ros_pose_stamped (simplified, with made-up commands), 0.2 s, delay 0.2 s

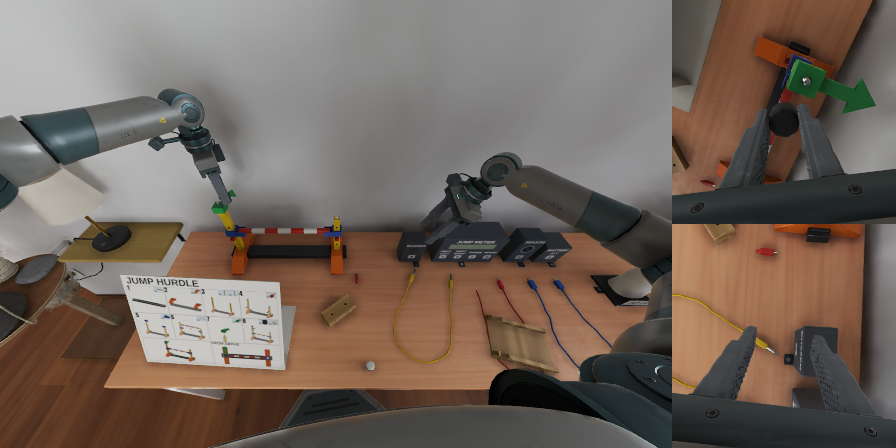R 540 -367 242, 9 37 -93, 97 -24 0, 61. L 702 249 328, 0 0 -100, 93 36 0, 30. Base. Head -9 48. Camera 134 -13 789, 66 -10 -75, -15 -99 0
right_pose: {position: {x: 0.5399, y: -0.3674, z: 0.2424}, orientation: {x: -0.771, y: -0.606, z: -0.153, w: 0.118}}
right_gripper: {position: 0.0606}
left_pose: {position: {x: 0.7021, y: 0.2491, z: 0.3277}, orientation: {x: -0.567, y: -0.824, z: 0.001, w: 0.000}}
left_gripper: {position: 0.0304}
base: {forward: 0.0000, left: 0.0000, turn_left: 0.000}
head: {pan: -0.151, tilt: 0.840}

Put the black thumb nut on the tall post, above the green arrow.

right_pose: {position: {x: 0.5401, y: -0.3677, z: 0.2424}, orientation: {x: -0.771, y: -0.607, z: -0.153, w: 0.118}}
left_pose: {position: {x: 0.7121, y: 0.2708, z: 0.3280}, orientation: {x: -0.566, y: -0.824, z: -0.001, w: 0.001}}
left_gripper: {position: 0.0207}
base: {forward: 0.0000, left: 0.0001, turn_left: 0.000}
